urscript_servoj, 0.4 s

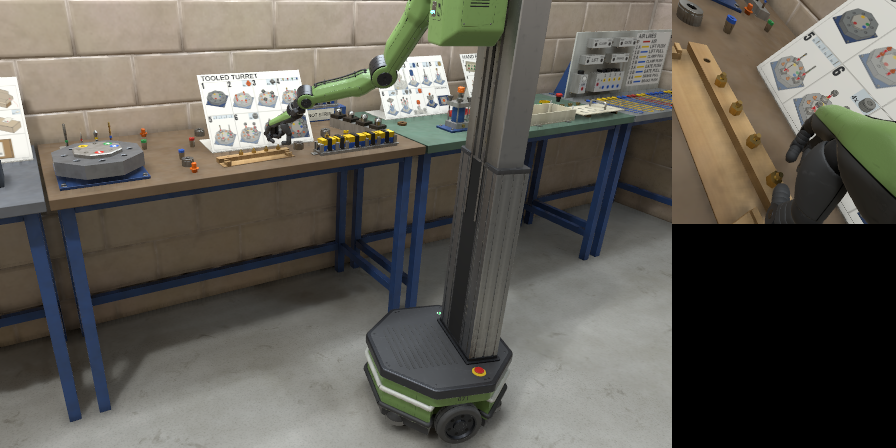R joints 15 25 57 -42 36, 530 -453 894, 1 -6 -100, 80 -60 5, 16, tips 17 25 106, 17 68 108, 7 43 74, -10 40 66. Torso joints 928. Base. Camera 750 1547 1472, -20 -89 -41, -98 21 3
servoj([0.2634, 0.4398, 1.0012, -0.7250, 0.6323])
rq_move(213)
set_thumb([0.017, 0.025, 0.106])
set_index([0.017, 0.068, 0.108])
set_middle([0.007, 0.043, 0.074])
set_ring([-0.010, 0.040, 0.066])
set_torso([0.928])
set_base([0.000, 0.000, 0.0000])

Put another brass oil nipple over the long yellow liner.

servoj([0.2951, 0.4238, 0.8838, -0.6277, 0.6078])
rq_move(232)
set_thumb([0.018, 0.029, 0.106])
set_index([0.018, 0.063, 0.107])
set_middle([0.007, 0.043, 0.073])
set_ring([-0.010, 0.040, 0.065])
set_base([0.000, 0.000, 0.0002])
